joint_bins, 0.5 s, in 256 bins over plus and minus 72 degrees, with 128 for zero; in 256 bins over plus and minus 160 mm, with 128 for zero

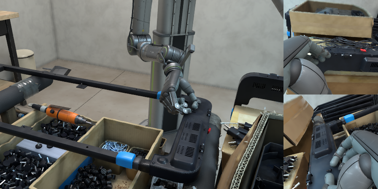R joints -10 2 113 -21 -44 93, 570 -328 196, 76 31 -57, 38 -93 0, 7, tips 21 38 129, 21 73 130, 7 52 88, -11 47 78, -26 47 71. L joints 35 20 74 70 -79 -10, 708 168 308, -26 -60 -76, -86 50 -11, 114, tips 18 13 147, 25 -124 148, 5 -124 149, -15 -125 145, -33 -123 122. Torso joints 830. Camera 1112 -763 596, -81 38 -46, 41 91 4

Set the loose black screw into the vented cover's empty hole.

128 128 128 128 128 128 4 128 131 127 129 125 128 128 128 128 128 128 128 128 128 128 128 128 128 128 128 128 255 128 128 128 128 128 128 128 128 128 128 128 128 128 128 128 128
